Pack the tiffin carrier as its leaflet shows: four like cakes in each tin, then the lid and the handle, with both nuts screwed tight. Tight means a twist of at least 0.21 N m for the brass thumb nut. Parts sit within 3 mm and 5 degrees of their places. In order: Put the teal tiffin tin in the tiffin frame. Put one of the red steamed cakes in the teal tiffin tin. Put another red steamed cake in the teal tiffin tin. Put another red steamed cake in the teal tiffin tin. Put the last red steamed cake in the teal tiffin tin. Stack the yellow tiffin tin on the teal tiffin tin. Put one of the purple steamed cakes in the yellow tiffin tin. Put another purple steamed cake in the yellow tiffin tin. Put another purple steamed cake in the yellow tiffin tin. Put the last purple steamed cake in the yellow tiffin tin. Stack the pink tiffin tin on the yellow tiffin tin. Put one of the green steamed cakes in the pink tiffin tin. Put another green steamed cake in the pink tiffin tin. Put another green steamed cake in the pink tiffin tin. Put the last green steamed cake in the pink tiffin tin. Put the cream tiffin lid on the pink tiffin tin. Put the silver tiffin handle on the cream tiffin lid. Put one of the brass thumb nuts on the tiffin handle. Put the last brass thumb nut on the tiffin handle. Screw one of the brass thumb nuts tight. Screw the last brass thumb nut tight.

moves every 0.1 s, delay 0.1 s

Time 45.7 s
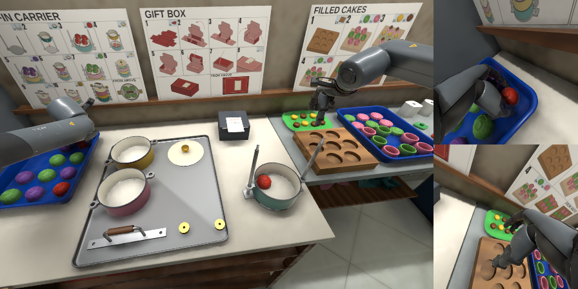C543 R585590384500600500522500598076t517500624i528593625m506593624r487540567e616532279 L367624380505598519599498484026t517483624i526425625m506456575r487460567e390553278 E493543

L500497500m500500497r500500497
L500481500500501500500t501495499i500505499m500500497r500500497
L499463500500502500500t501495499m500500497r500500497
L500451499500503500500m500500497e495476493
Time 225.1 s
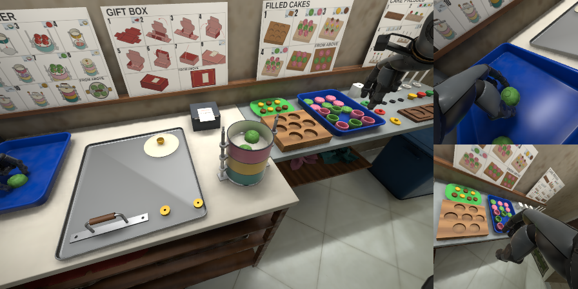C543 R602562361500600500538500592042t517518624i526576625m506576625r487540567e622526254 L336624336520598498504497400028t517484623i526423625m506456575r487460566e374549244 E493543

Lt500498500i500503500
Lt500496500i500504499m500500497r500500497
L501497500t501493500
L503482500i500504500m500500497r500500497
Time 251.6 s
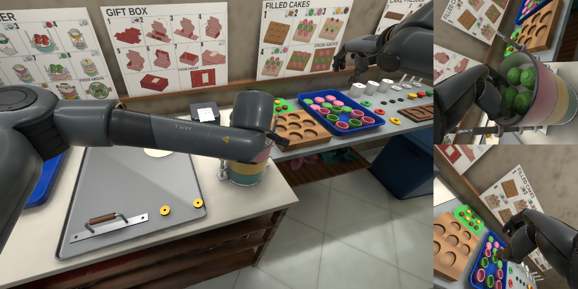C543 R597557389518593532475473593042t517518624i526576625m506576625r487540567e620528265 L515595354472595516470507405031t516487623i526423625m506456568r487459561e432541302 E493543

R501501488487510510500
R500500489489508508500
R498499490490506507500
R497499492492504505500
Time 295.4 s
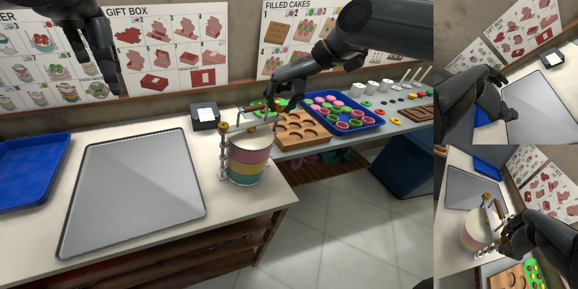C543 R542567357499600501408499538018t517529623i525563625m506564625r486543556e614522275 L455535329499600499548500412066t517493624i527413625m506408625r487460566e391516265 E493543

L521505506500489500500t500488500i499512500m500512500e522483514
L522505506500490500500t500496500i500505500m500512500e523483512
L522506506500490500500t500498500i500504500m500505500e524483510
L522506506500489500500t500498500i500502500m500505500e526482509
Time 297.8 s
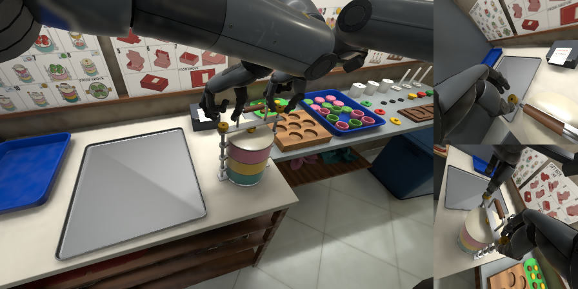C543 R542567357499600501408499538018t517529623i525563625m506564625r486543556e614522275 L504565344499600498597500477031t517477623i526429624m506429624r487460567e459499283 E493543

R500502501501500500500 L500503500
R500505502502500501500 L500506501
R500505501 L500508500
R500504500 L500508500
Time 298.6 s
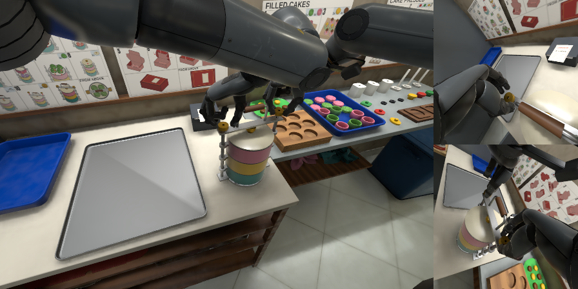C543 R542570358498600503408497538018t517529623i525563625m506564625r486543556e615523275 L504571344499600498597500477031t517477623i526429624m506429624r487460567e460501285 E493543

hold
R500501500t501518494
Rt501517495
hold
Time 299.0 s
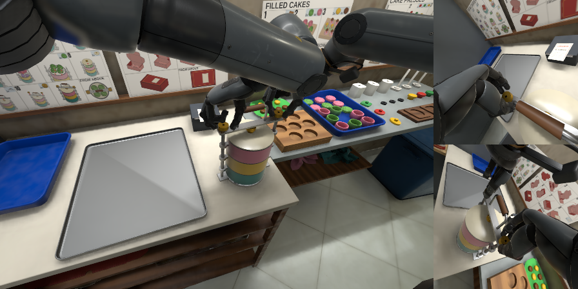C543 R542571358498600503408497538018t517529623i525563625m506564624r486543556e615523275 L504572344499600498597500477031t517477623i526429624m506429624r487460567e460501286 E493543

Rt501515496i500493498m500491497 L500500500t500497500i500502500m500502500
Rt501512497i500495498m500493497 Lt500495500i500504500m500505500
Rt500511497 Lt500495500i500504500
Rt500510498i500496499m500494498 Lt500496500i500504500m500505500
Rt500509498 Lt500498500i500501500m500501500
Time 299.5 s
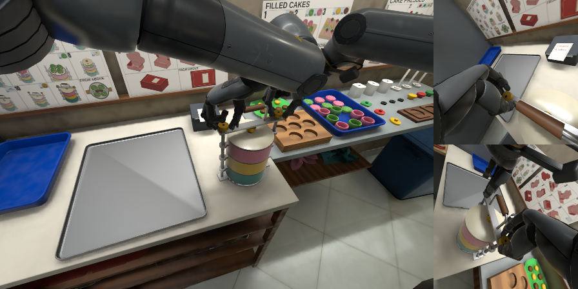C543 R542571358498600503408497538019t517529623i525563624m506565624r486543556e615523275 L504572344499600498597500477024t517473624i525433624m506434624r487460567e460501285 E493543

Ri500496499 Lt501489497i500504499m500504498r500500498
Lt502484495i500506498m500507497r500500497
Rt500508498i500497499m500495498 Lt501489497i500504499m500505498r500500497
R500501500500502500500t500507498 L500500500500503500500t501488497i500504499m500506498r500500497
R500500501499510500500 L500500500500522500500t501486496i500505499r500500497
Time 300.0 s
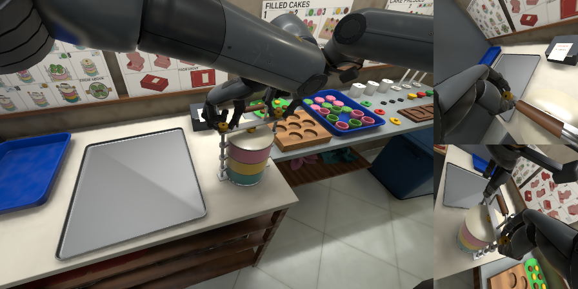C543 R542571358498600503408497539019t516528623i525564625m506565625r486543556e615523275 L504572344499600498597500477020t517471623i525435624m506435624r487460564e459501285 E493543

R500500502498520499500t501509498m500494498 L500501500500543500500t501485495i500506498m500507497r500500497e468485491
R500500502499526499500t501511497i500495499m500493497 L499501500500552499500t501484495m500508497r500500497
R500500502500528499500t501513497i500494499m500492497 L499500500500553499500t501482494i500507498e452491491
R500500502500533500500t501511497i500495499m500493497 L500500500500553500500t502480493i499508498m500509496r500499497
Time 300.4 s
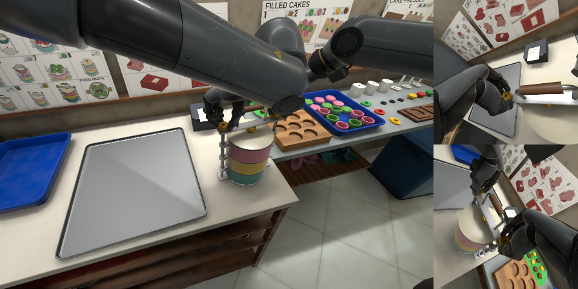C543 R542571358500600501420499560019t517529623i525564625m506565624r486543556e616523273 L504572344499600498572500431019t517471623i525436624m506435624r487460560e448496283 E493543

R500500501500538500500t501512497i500495498m500492497 L500500500500552500500t502478492m500510496e450503494
R500500501500542500500m500493497 L499500500500545499500t502477492i499510497m500512496
R500500501500546500500t500511497 L499500501500537499500r500499499
R501500501500550500500t501512497i500495499e487492520 L500500501500531500500t501479493m500511496
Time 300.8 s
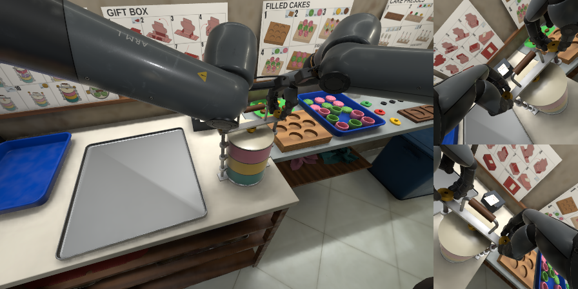C543 R542571358500600500472500596019t517529623i525563624m506565624r486543556e616523273 L505573343499600499499499400018t517470623i525436624m506435624r487459557e424499280 E493543

R501500502500552500500t501514497i500494499m500492497 L500500501500527500500t501480493i499508497r500499499e479509497
R501500501501548500500t501515496 L500500501500522499500t501481494i499507498m500509496
R501500501501541500500t501514496 L500500501500516499500t501482494
R501500501500525499500t501512497i500495499m500493498 L500500501500509499500t501483495m500509497
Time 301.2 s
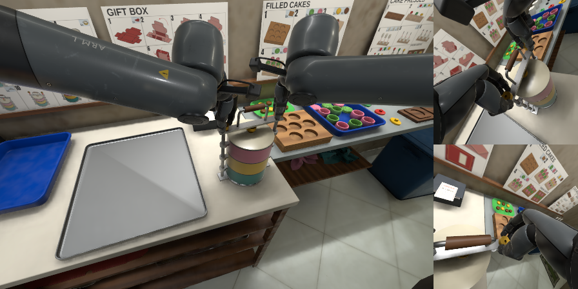C543 R542571358499600501543500590019t517529624i525563625m506564624r486543556e607519284 L505572343499600500462500407018t517470623i525436624m506435624r486457556e417502279 E493543

R501500500500510499500t501510498i500496499m500494498
Rt501508498i500498499m500495498
R501500500t500506498i500499499m500496498 Lt501485495i500506498m500508497
R501500500499499500500t500505499m500497499 Lt500490497i500503499m500505498
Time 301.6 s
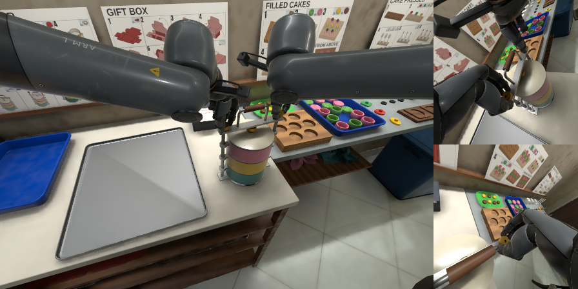C543 R542571359500600501557499582019t517528624i525563625m506564624r486543556e605518286 L505572343499600500457500410019t517471623i525436624m506435624r486457556e416503279 E493543

R501500500499498500500t500502500i500499500m500499500 Lt500496499i500501500m500502499
R501500500500495500500t500500501i500500501m500501500 L500500501500499501500t500499500i500499500m500499500
R500500500500486500500t500499500i500501500m500501500 L500500501500495501500t500501500i500499500m500499500
R500501499500475500500i500502500m500502500 L501500501500490500500t500501500i500498500m500498500
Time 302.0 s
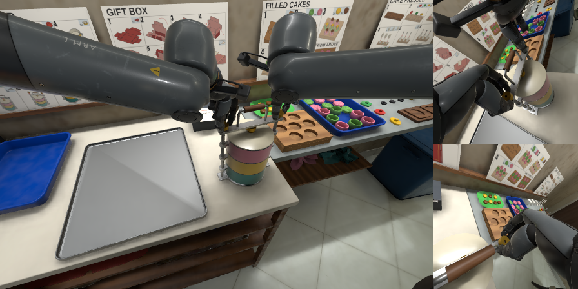C543 R542571359500600501554499584021t517526624i525564625m506565624r486543556e606518286 L505572343499600500458500409021t517472623i525436624m506435624r486457556e416503279 E493543

R500501499500463501500t500498499i500502500m500503500e520507473 L501500501500483500500t500501500i500498500m500498500e513492500
R501500499500453501500t499496500i500504500m500504500 L501500500500476500500t500502500i500497500m500497500
R501499499500449501500 L501500500500471500500i500499500
R501499499500449501500t500499500i500504500r500499504 L501501500500469500500e528489503
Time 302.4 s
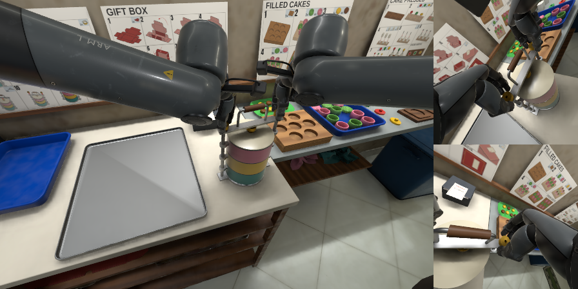C543 R542571358500600500504500600027t517524624i525567625m506568624r486543556e613521276 L504572344499600500482499402026t517475623i525433624m506432624r486457556e421500279 E493543

R500499500501453501500i500502500r500498506 L500501501500464500500t500501500i500499500m500499500r500501505
R499499501501459501500r500498507 L499500501500458500500i500498500
R500500500500465501500t500501500r500499505 L500500500499453501500r500500506e547496505
R500499500500469501500r500500504 L501500500499450501500r500501505
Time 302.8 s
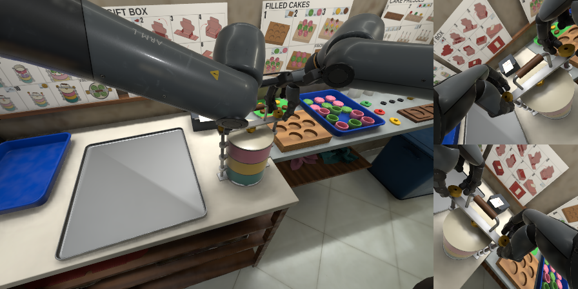C543 R542571358500600501439500580030t517523624i526570625m506570624r487541562e617523271 L504573344500600499536499407029t517476623i525432624m506431624r487458560e435496281 E493543

R500499500500473501500 L501500500500451501500r500501505
R500499501500476500500 L500500500500454501500e541511506
R499500500500483500500r500500501 L499501500499465501500
R499499500500489500500 L500500500499476500500
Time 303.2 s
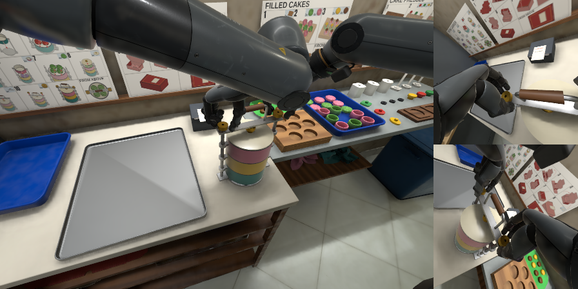C543 R542571358499600501412499548030t517524624i526570625m506570624r487541566e614523274 L504572344500600499589500454029t517476623i526431624m506430624r487459566e454498284 E493543

R499499499500495500500 L500500499500487500500
R500500499500498500500 Li500499500
hold
R500500500
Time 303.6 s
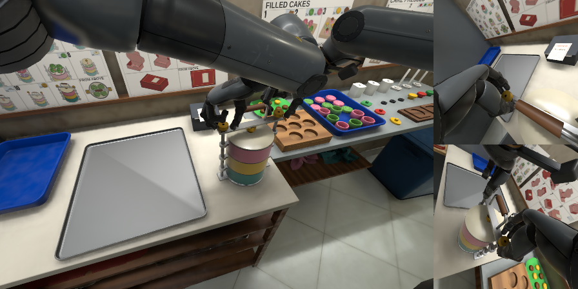C543 R542571358499600501408499538030t517524624i526570625m506570624r487540567e614523276 L504572344499600498597500476029t517476623i526431624m506430624r487459566e460501285 E493543

Rt500502500i500498500m500499500 Lt500499500i500499500
Rt500506500i499495500m500495500 Lt500495500i500503500m500504500
Ri499495500
Rt500500499i500496500m500495500 Lt500496500m500504500
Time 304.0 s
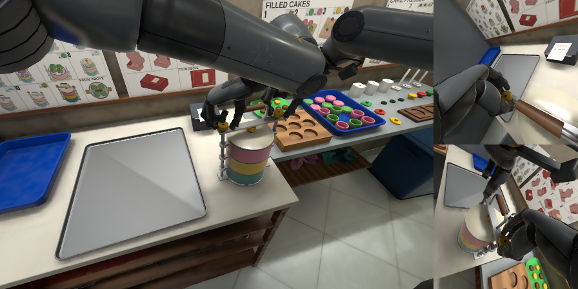C543 R542571358499600501408499538024t517526624i525567625m506567625r487540567e614523276 L504572344499600498597500476026t517473623i526431624m506432624r487459566e460501285 E493543

Rt501505498i500498499m500500499r500500499 Li500503501m500499500
Rt501513496i500495498m500497498r500500497 Lt500501500m500499500
Rt502520494i499492497m500494497 Lt500499500m500501500
Rt503528491i499488496m500490496r500500497 Lt501487497i500504498m500507498r500500499
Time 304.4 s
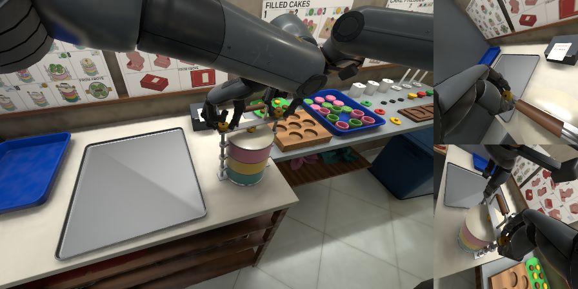C543 R542571358499600501408499538020t517528623i525565624m506565624r487540565e614523276 L504572344499600498597500476023t517472624i525434625m506432625r487459566e459501285 E493543

Rt504529489i499487495m500489495r500500497 Lt502481494i499508497m500511496r500500497
R499499501500508500500t504527490i499487496r500500497 L499500500500516500500t502485495i500506498m500509497
R499499501500518500500t503525491i499488496m500490496r500500497e504496490 L499500500500537500500i500506498r500500497e472486493
R499499500500525500500t503524492m500491497r500500497 L499499500500549499500t501485495m500509497r500500497
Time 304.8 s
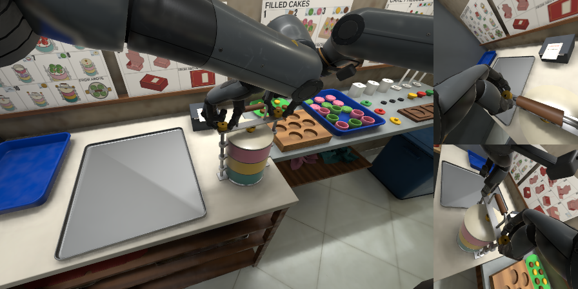C543 R542571358499600501413499550018t516529623i525565624m506564623r487541561e614523274 L504573344499600498587500451019t518469623i525435624m506434624r487459563e454498284 E493543

R499499500500527499500t503522493i499489497m500492497 L499499500500552499500t501483495i499507498m500510497e454489491
R499499501500531500500t503520494i499490497r500501498 L500499500500553500500t501480493i499508498m500510496r500500497
R499499501501536500500t503518494i499491497m500493497r500501498 L500499500501554500500t501479493m500511496e448502492
R499499501501541500500t503517495 L500499500501548499500t501480493m500510496r500499497
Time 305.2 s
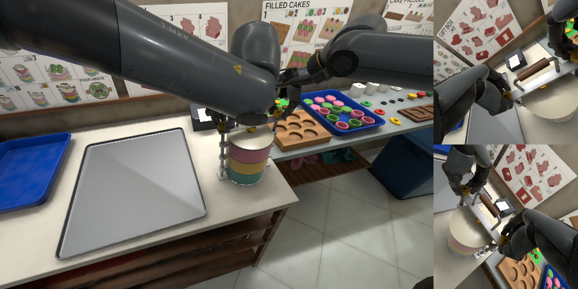C543 R542571358500600500439500580019t516529623i525565624m506564624r487541558e616523271 L504573344498600498536499407018t518469623i525436624m506434624r487459560e439496282 E493543

R499499502500546500500t502516496i499492498m500494498r500501499 L500499500500539499500
R499500502500549500500t502516495m500493497 L500499501500532499500t501482494i500507498r500499498e470509497
R500500502500551500500t503517495 L500499501500528499500
R500500501500550499500e477486531 L500499501500524499500t500483494i500506498m500509496r500499499
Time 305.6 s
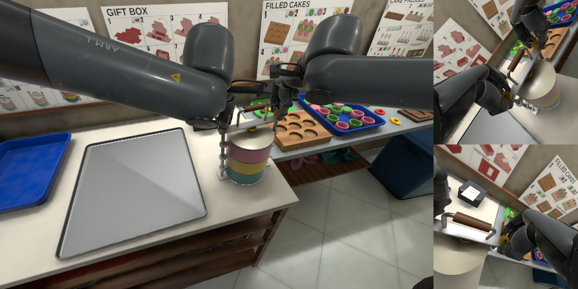C543 R542571358499600500505500600019t516529623i525564624m506565624r487542557e615522274 L504573343498600500479499402018t517469623i525436624m506434624r487458557e422500280 E493543

R500499502500544499500 L500499501500518499500t500484495
R500499501500530499500t503516495i499493498m500494498r500501500 L500499501500511500500i500505499m500508497
R501499501500514499500 L501499501500505500500
R501499500
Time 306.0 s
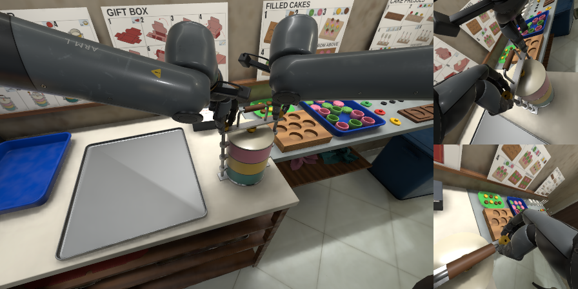C543 R542571358500600501556500583019t516529623i525564624m506565624r486543557e606518285 L504573343498600500456499410019t517470623i525436624m506434624r486457557e416503279 E493543

hold
Rt502513497i500494499m500495498
Rt502510497i500496498m500496498
Rt502508498i500496499m500497499 Lt500488497i500503499m500506498
R501500500500498500500t501503500i500499500m500499500 Lt500496499i500501499m500502499
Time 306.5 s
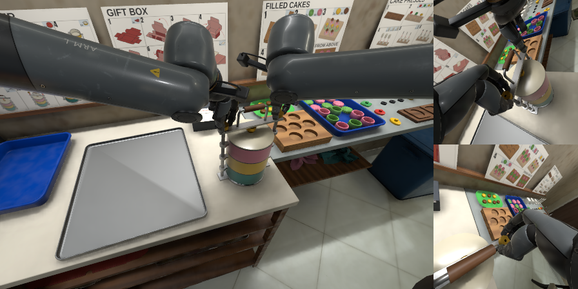C543 R542571358500600501557500582020t516528623i525565624m506565624r486543557e605518286 L504573343499600500456500410019t517470623i525436624m506434624r486457557e416503279 E493543

R500500500500493500500t499500500i500500501m500501500 L501499501499497500500t500501500i500499500m500499500
R500500500500484500500t500499500i500501500m500501500 L501499501499493500500t500501500i500499500m500499500
R501500500500473500500t500499500i500502500m500502500 L500499501500488500500t500501500i500498501m500498500
R501500499499461501500t500498500m500503500 L500500501500481500500t500501500i500497500m500497500e514491499
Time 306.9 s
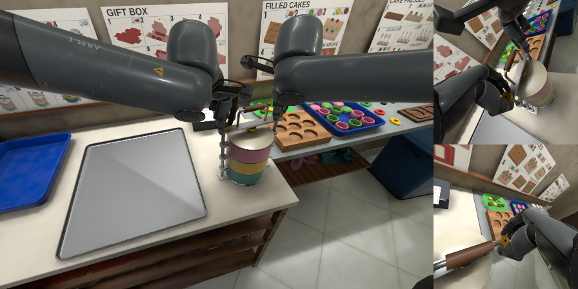C543 R542571359500600501541499591023t516526624i525566625m506566624r486543557e607519284 L505573344499600499463499407023t517473624i525435624m506433624r486457557e417503279 E493543

R501500499499452501500i500503500 L501500500500475500500t500501499
R501500499500448501500t500498500r500499501 L501500500500471501500t500501499m500499500
R501500499501450501500r500499505 L501500500500468501500i500499500
R500500500501455501500i500501500m500501500r500499505 L500500501500462500500e537490503
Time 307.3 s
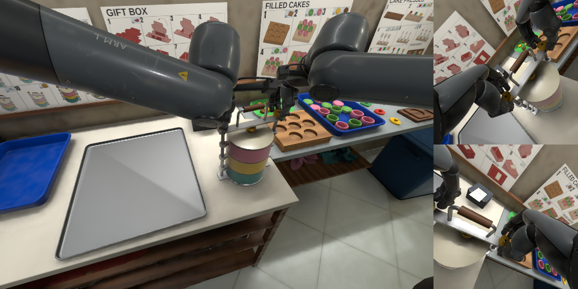C543 R542571358500600500472500596028t516524624i526569625m506569624r486543557e615523273 L504572344499600499500499400027t517474623i525432624m506430625r486457557e424499280 E493543

R500500500500460501500t501499500r500499505e500497497 L499501501500456500500t500501500r500500501
R500500500500465500500r500499505 L499501501500452501500t500501501r500501505
R500499500500469500500r500499504 L500500500500449501500i500499501
R500500500500474500500r500499503 L500500500500451501500t500501501r500501505e547507507
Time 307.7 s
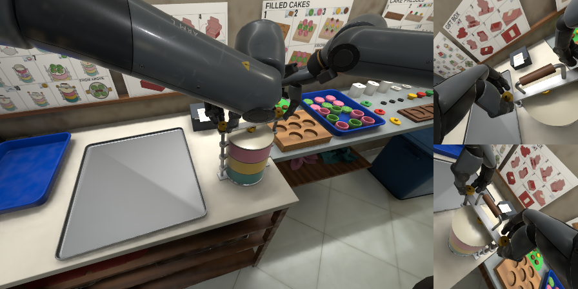C543 R542571358500600501424499566030t517523624i526570625m506570624r487541564e616522271 L504572344500600499563499422028t516476623i525431624m506430625r487458560e441496282 E493543

R500500500500478501500 L500501500499455501500i500499500r500501505
R500500499500484500500 L500500499499466501500r500501504
R500500500500490500500 L500500499499478500500r500501503
R499499500 L499500499500489500500
